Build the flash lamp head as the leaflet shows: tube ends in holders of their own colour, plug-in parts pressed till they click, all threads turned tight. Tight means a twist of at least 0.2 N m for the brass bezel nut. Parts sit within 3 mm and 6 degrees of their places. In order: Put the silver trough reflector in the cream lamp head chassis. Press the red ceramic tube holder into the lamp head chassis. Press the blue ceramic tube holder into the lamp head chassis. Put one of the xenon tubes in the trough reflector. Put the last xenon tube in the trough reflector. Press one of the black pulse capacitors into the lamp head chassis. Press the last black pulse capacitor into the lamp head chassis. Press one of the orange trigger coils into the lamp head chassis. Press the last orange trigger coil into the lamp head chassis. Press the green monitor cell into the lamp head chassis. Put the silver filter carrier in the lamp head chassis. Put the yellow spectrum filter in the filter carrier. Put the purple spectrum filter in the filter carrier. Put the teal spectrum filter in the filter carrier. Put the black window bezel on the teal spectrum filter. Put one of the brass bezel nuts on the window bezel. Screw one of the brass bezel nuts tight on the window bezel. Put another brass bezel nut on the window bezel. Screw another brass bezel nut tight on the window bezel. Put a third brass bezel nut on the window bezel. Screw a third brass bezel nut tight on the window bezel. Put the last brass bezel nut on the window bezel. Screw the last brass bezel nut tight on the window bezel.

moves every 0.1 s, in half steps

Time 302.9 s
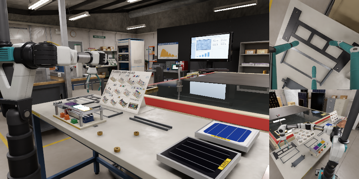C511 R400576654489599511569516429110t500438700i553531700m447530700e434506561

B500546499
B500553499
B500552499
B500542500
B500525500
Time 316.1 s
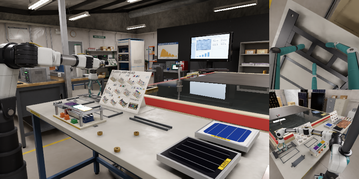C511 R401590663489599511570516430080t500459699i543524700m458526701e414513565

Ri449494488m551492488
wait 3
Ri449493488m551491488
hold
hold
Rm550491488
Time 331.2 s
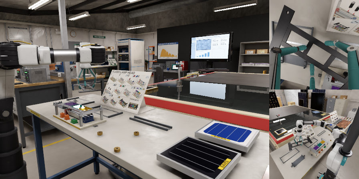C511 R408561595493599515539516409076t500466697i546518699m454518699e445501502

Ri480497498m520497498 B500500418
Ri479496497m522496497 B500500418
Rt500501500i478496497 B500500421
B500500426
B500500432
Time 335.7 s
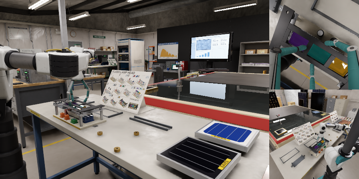C511 R408572522487598512571518432076t500466697i546518699m454518699e431511427

Rt500499500i479496498
Rm521496498
hold
Rt500501500i478496497m522496497
R496500502
R496506502
R496512500
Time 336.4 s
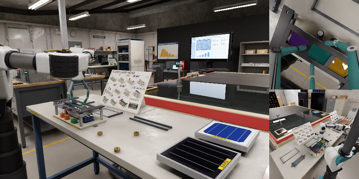C511 R408573523487598513571518432075t500466697i546518699m454518699e431511427

R498516500t500499500i479496498
R498512500m521497498
Rt500498500i480497498m520497498
Rt500499500m521496498
Rt500501500i478496497m522496497
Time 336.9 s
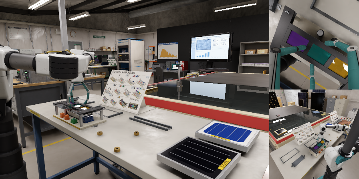C511 R408575523487598513571518432076t500465697i546518699m454518699e431512427

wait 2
Ri479494497m521494497
Rt500493501i487498499m513498499
Rt500482502i499506500m501506500
Rt500476502i507510501m493510501
Rt500482501i507511500m492511500
Ri506510500m493511500
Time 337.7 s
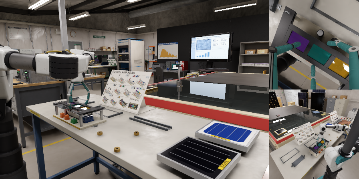C511 R408575523487598513571518432102t500442700i551527700m449526700e431512427

Ri502504500m498505500
Ri500501500m501501500
hold
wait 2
R502482498500502500500
R511464491498504500500t500502500i498498500m502498500e499476486
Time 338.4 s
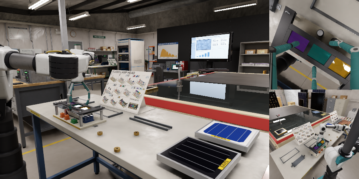C511 R408575522487598512571518432108t500440700i553531700m448531700e431512427

R535452473498508500500t500508500i493496500m507496500
R561452454496514500500t500512500i490494500m510494500
R591462433494522499500t500512500i490494500m510494500
R611472416492528499500t500512500i490494500m510494500
R623482410490530497500t500512500i490494500m510494500
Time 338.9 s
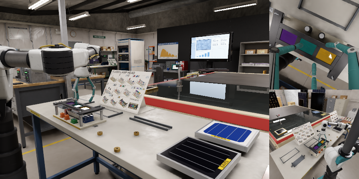C511 R421567513489599511563516424080t500455700i541523699m460523700e429507417

R628490406490532497500t500512500i490494500m510494500
R628496406490532495500t500512500i490494500m510494500
R630500404492532495500t500512500i490494500m510494500
R630504404492532495500t500505500i491495500m509495500e478488456
R630506404492532495500t500504500i495498500m505498500
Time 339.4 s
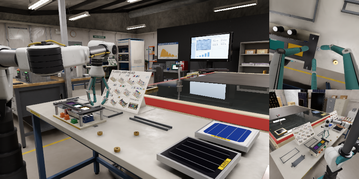C511 R448566494493599508545510411044t500473700i525514700m475514700e424505406

R628510404490532495500t500503499i498499499m502499499
R628512406490532495500t500508498i493496498m507496498
R628516406492532495500t500501500i499499500m501499500
R628518406493532493500t500498501
R626524406493532493500
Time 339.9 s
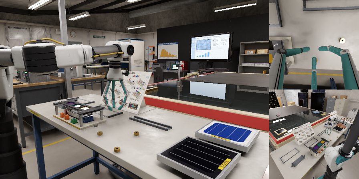C511 R472569477495600504527505404033t500478699i520512699m480511699e422504403

R624530408493530493500
R611540416493528493500
R595548431495524493500
R565552452497516494500
R537550473
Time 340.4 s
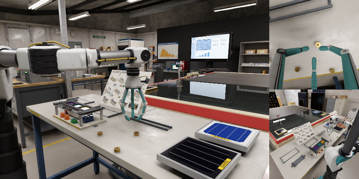C511 R496577460499600501507501400037t500475700i522513699m478512699e424506407

R513534489498504496500
hold
R498504502
hold
hold
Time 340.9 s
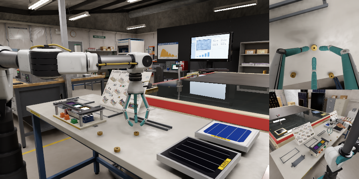C511 R499583457500600500505500400037t500475700i522513699m478512699e425508407

hold
R498504502
R498512500
R498526500
R498538500
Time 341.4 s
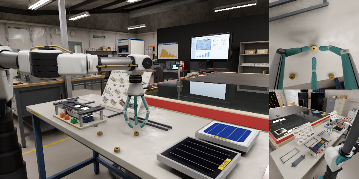C511 R500586457500600500505500400037t500475700i522513699m478512699e425509407

R498546502
R498548502
R498542502
R498532500
hold
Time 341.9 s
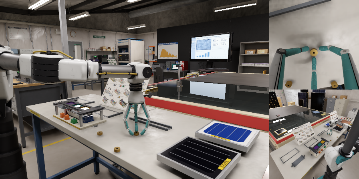C511 R500594457500600500505500400037t500475700i522513699m478512699e425513408

R496508502
hold
Rt500503500i498499500m502499500
Rt500509500i493496500m507496500
Rt500502500i499499500m501499500
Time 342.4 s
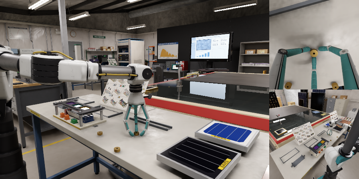C511 R500595457501600500505500400028t500481700i518510699m482510699e424513408

R498496500t500506498i493496498m507496498
Rt500509497i489494496m511494496
hold
Ri491495498m509495498
Rm509494498
